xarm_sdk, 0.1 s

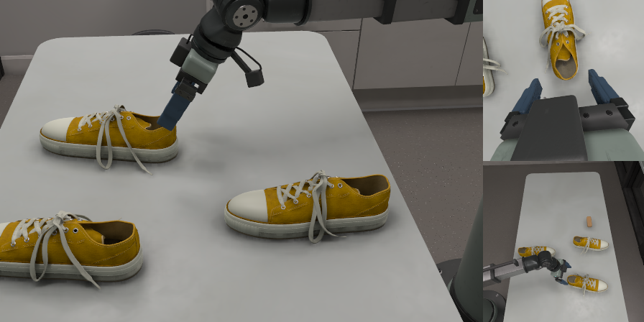R 510 699 106, 42 27 -87, 54 -84 0, 94. Camera -138 1294 620, 52 -62 -59, -76 -64 1
arm.set_servo_cartesian([510.4, 698.8, 106.0, -179.9, -30.1, 32.5])
arm.set_gripper_position(850)

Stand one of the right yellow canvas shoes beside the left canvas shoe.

arm.set_servo_cartesian([521.2, 700.0, 104.0, -179.9, -30.1, 32.0])
